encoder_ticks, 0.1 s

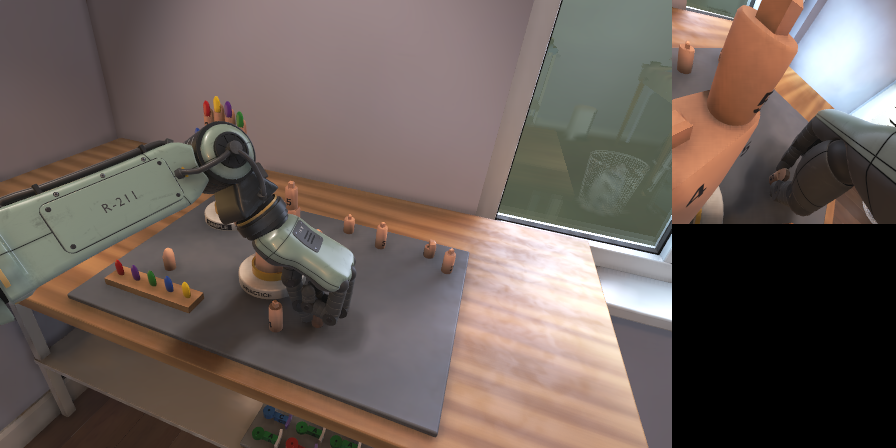R joints 14 6 90 -33 -79 64, 537 -216 793, 0 0 -100, 23 -97 0, 2, tips 19 41 148, 22 71 150, 8 52 83, -14 49 74. Torso joints 710. Base. Camera 143 -391 1206, 79 32 -52, 40 -91 6
2205,2114,3076,1672,1149,2778,2,19,41,148,22,71,150,8,52,83,-14,49,74,710,0,0,2048

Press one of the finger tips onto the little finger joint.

2205,2114,3076,1672,1148,2778,0,21,56,143,24,56,144,8,52,81,-14,49,72,710,0,0,2048
